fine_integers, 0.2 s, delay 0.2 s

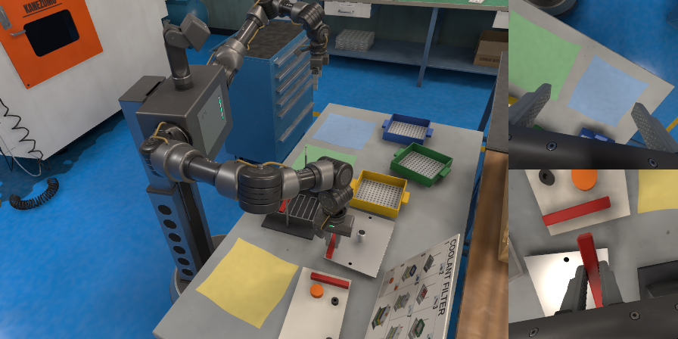R 585 -252 113, 0 0 -100, -99 14 0, 17. L 436 460 309, 0 0 -100, 0 100 0, 110. Base. Camera 620 -991 1041, -26 72 -64, 96 26 -9
58483,-25207,11276,-20590,23698,-16,1740,43649,45951,30891,17,-31408,-10,11000,0,0,0

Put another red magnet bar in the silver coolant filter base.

58424,-15031,11213,-20584,23669,17,39,43609,45968,30888,15,-31412,-1,11000,11,0,-3
